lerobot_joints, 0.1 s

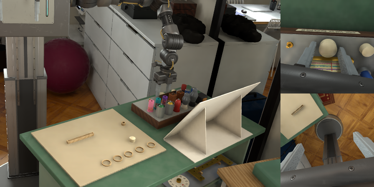R joints 131 11 -86 112 -84 41 -165, 383 -53 509, 0 0 -100, 0 -100 0, 110. L joints 81 97 -124 99 -48 -5 100, 218 651 66, -1 0 -100, -17 98 0, 49. Torso joints 889. Base. Camera 1734 -133 925, -82 36 -46, 34 93 12
{"right_j1.pos": 130.7, "right_j2.pos": 10.7, "right_j3.pos": -85.9, "right_j4.pos": 111.7, "right_j5.pos": -84.2, "right_j6.pos": 41.3, "right_j7.pos": -165.2, "right_grip.pos": 100, "left_j1.pos": 81.2, "left_j2.pos": 96.8, "left_j3.pos": -123.7, "left_j4.pos": 98.8, "left_j5.pos": -48.2, "left_j6.pos": -5.0, "left_j7.pos": 99.9, "left_grip.pos": 44, "t1.pos": 889.0, "forward.pos": 0.0, "left.pos": 0.0, "turn_left.pos": 0.0}

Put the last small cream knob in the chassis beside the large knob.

{"right_j1.pos": 130.7, "right_j2.pos": 10.8, "right_j3.pos": -85.8, "right_j4.pos": 111.9, "right_j5.pos": -84.2, "right_j6.pos": 41.3, "right_j7.pos": -165.1, "right_grip.pos": 100, "left_j1.pos": 82.6, "left_j2.pos": 99.2, "left_j3.pos": -118.6, "left_j4.pos": 101.7, "left_j5.pos": -54.9, "left_j6.pos": -5.7, "left_j7.pos": 100.4, "left_grip.pos": 44, "t1.pos": 889.1, "forward.pos": 0.0, "left.pos": 0.1, "turn_left.pos": 0.0}
